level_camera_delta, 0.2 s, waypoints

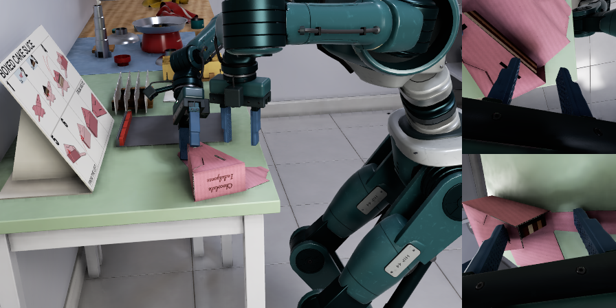R -108 512 1242, 2 75 -66, -31 63 71, 82. L 4 455 1153, -1 100 0, 94 1 -35, 46. Base. Camera 555, -1 39 92, 100 4 0

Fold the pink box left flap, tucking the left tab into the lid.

R500508500500500499501 L537520533500534499500 B500500500
